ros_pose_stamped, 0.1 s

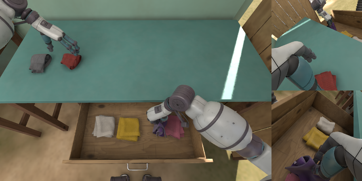R 394 -125 720, 0 -24 -97, 1 97 -24, 2, tips 20 43 154, 30 67 155, 6 65 155. L 720 394 919, 0 0 -100, 15 99 0, 119, tips 21 14 151, 30 -130 153, 6 -130 155. Base. Head 0 60. Camera 175 0 1439, 50 0 -87, 0 -100 0
right_pose: {position: {x: 0.3938, y: -0.1246, z: 0.7202}, orientation: {x: 0.006, y: 0.993, z: -0.122, w: 0.002}}
right_gripper: {position: 0.0021}
right_thumb: {thumb_x: 0.0200, thumb_y: 0.0430, thumb_z: 0.1537}
right_index: {index_x: 0.0297, index_y: 0.0665, index_z: 0.1546}
right_middle: {middle_x: 0.0056, middle_y: 0.0646, middle_z: 0.1547}
left_pose: {position: {x: 0.7199, y: 0.3940, z: 0.9187}, orientation: {x: -0.075, y: -0.997, z: -0.002, w: 0.001}}
left_gripper: {position: 0.1190}
left_thumb: {thumb_x: 0.0212, thumb_y: 0.0140, thumb_z: 0.1515}
left_index: {index_x: 0.0299, index_y: -0.1295, index_z: 0.1534}
left_middle: {middle_x: 0.0058, middle_y: -0.1300, middle_z: 0.1549}
base: {forward: 0.0000, left: 0.0000, turn_left: 0.000}
head: {pan: 0.001, tilt: 1.052}

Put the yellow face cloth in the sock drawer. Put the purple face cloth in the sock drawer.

right_pose: {position: {x: 0.3938, y: -0.1116, z: 0.7072}, orientation: {x: 0.006, y: 0.993, z: -0.121, w: 0.003}}
right_gripper: {position: 0.0000}
right_thumb: {thumb_x: 0.0238, thumb_y: 0.0654, thumb_z: 0.1460}
right_index: {index_x: 0.0291, index_y: 0.0538, index_z: 0.1496}
right_middle: {middle_x: 0.0062, middle_y: 0.0580, middle_z: 0.1516}
left_thumb: {thumb_x: 0.0212, thumb_y: 0.0142, thumb_z: 0.1522}
left_index: {index_x: 0.0298, index_y: -0.1299, index_z: 0.1541}
left_middle: {middle_x: 0.0059, middle_y: -0.1300, middle_z: 0.1549}
base: {forward: -0.0001, left: 0.0001, turn_left: 0.000}
head: {pan: 0.001, tilt: 1.055}
